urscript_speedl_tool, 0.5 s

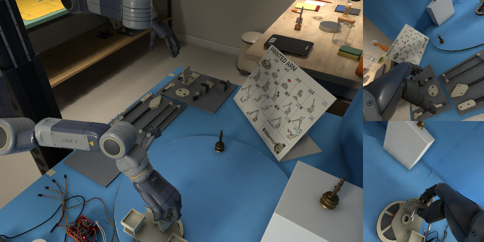R -46 653 407, -3 100 -3, 85 1 -53, 13, tips 16 32 124, 25 60 125, 6 61 125, -10 43 56, -22 42 51. L -86 564 1127, 0 100 0, -87 0 50, 96, tips 15 12 123, 21 -106 124, 4 -106 125, -13 -107 122, -28 -104 102. Base. Camera 816, 0 65 76, 100 1 0

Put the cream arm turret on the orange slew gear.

speedl(in_tool([0.000, 0.000, 0.013, 0.00, 0.00, 0.00]), a=5) # right
rq_move(255) # right
set_thumb([0.000, 0.000, 0.000]) # right
set_index([0.000, 0.000, 0.000]) # right
set_middle([0.000, 0.000, 0.000]) # right
set_ring([0.000, 0.000, 0.000]) # right
set_little([0.000, 0.000, 0.000]) # right
speedl(in_tool([0.000, 0.000, 0.000, 0.00, 0.00, 0.00]), a=5) # left
rq_move(0) # left
set_thumb([0.000, 0.000, 0.000]) # left
set_index([0.000, 0.000, 0.000]) # left
set_middle([0.000, 0.000, 0.000]) # left
set_ring([0.000, 0.000, 0.000]) # left
set_little([0.000, 0.000, 0.000]) # left
set_base([0.000, 0.000, 0.000])
